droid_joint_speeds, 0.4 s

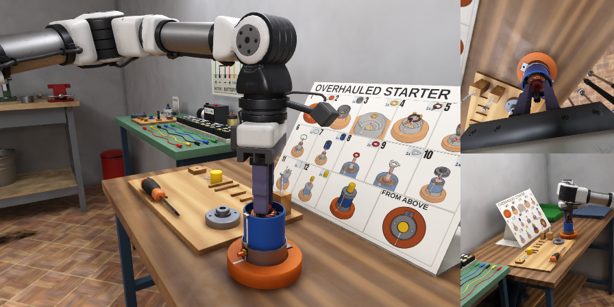R joints -12 103 93 106 78 84 -25, 607 -321 111, 0 0 -100, -93 -37 0, 23. Torso joints 607. Camera 241 -568 298, 74 63 -25, 64 -77 -2

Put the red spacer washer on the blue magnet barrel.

[0.00, 0.00, 0.00, 0.00, 0.00, -0.01, 0.00, 0.65, 0.000]
